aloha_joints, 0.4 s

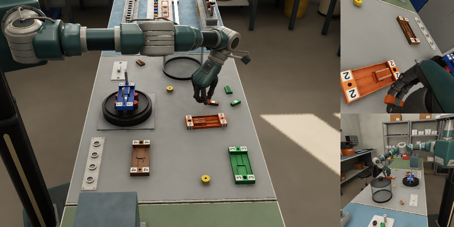R joints 90 19 -120 46 -67 106 2, 584 -212 59, 0 1 -100, -93 -36 0, 9, tips 15 31 124, 24 54 125, 6 56 125, -10 42 56, -22 42 51. Torso joints 736. Base. Camera 106 -1089 832, 28 71 -65, 93 -37 0
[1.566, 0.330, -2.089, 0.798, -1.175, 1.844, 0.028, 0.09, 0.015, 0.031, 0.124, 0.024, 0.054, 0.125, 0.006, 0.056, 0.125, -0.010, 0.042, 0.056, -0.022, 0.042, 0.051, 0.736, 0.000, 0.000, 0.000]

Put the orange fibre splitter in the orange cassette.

[1.673, 0.416, -2.220, 1.087, -1.412, 1.695, -0.353, 0.00, 0.017, 0.049, 0.119, 0.022, 0.044, 0.122, 0.006, 0.049, 0.121, -0.011, 0.042, 0.057, -0.022, 0.042, 0.051, 0.735, 0.000, 0.000, 0.000]
